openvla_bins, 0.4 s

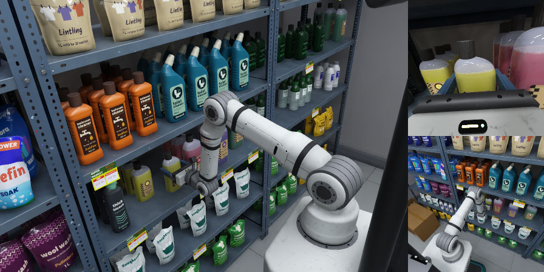R -145 131 1400, -72 -29 63, 69 -39 61, 83. Base. Camera 921, -6 -87 -49

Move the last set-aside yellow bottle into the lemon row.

172 149 85 128 128 128 169 128 128 128
